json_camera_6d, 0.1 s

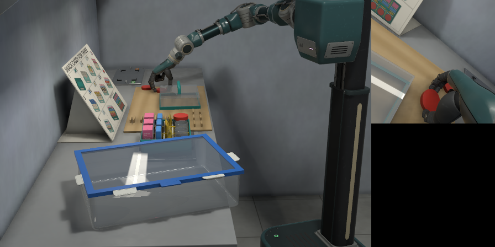R -108 -157 2328, 2 94 34, -100 1 4, 44, tips 16 16 124, 24 75 125, 6 76 125, -10 40 63, -21 39 57. Base. Camera 644, -2 -94 -33
{"arm": {"position": [-0.108, -0.157, 2.328], "rotation": [-0.036, 0.336, -0.941, -0.999, 0.005, 0.040], "gripper": 0.044, "thumb": [0.016, 0.016, 0.124], "index": [0.024, 0.075, 0.125], "middle": [0.006, 0.076, 0.125], "ring": [-0.010, 0.040, 0.063], "little": [-0.021, 0.039, 0.057]}, "base": [0.000, 0.000, 0.000]}

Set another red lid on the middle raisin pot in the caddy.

{"arm": {"position": [-0.109, -0.169, 2.323], "rotation": [-0.036, 0.336, -0.941, -0.999, 0.005, 0.041], "gripper": 0.029, "thumb": [0.017, 0.032, 0.122], "index": [0.023, 0.066, 0.124], "middle": [0.005, 0.067, 0.123], "ring": [-0.010, 0.040, 0.060], "little": [-0.020, 0.040, 0.055]}, "base": [0.000, 0.000, 0.000]}
